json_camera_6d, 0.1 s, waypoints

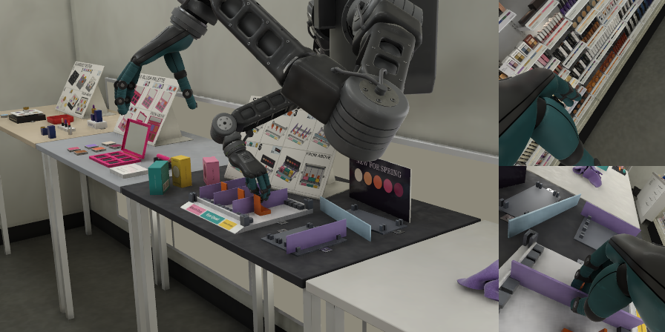R 31 86 1912, 20 93 30, 53 16 -83, 9, tips 15 35 124, 24 59 125, 7 59 125, -11 43 56. L -159 -108 1176, 4 97 25, 100 -6 8, 96, tips 15 12 123, 21 -106 124, 4 -106 125, -12 -107 122. Base. Camera 617, -4 -97 -25
{"right": {"position": [0.031, 0.086, 1.912], "rotation": [0.824, -0.322, 0.466, 0.532, 0.157, -0.832], "gripper": 0.009, "thumb": [0.015, 0.035, 0.124], "index": [0.024, 0.059, 0.125], "middle": [0.007, 0.059, 0.125], "ring": [-0.011, 0.043, 0.056]}, "left": {"position": [-0.159, -0.108, 1.176], "rotation": [-0.088, -0.246, 0.965, 0.995, -0.058, 0.076], "gripper": 0.096, "thumb": [0.015, 0.012, 0.123], "index": [0.021, -0.106, 0.124], "middle": [0.004, -0.106, 0.125], "ring": [-0.012, -0.107, 0.122]}, "base": [0.000, 0.000, 0.000]}

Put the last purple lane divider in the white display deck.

{"right": {"position": [0.031, 0.079, 1.910], "rotation": [0.825, -0.333, 0.457, 0.529, 0.170, -0.831], "gripper": 0.011, "thumb": [0.015, 0.036, 0.124], "index": [0.024, 0.060, 0.125], "middle": [0.007, 0.060, 0.125], "ring": [-0.011, 0.042, 0.061]}, "left": {"position": [-0.159, -0.107, 1.176], "rotation": [-0.089, -0.246, 0.965, 0.995, -0.058, 0.077], "gripper": 0.096, "thumb": [0.015, 0.012, 0.123], "index": [0.021, -0.106, 0.124], "middle": [0.004, -0.106, 0.125], "ring": [-0.012, -0.107, 0.122]}, "base": [0.000, 0.000, 0.000]}
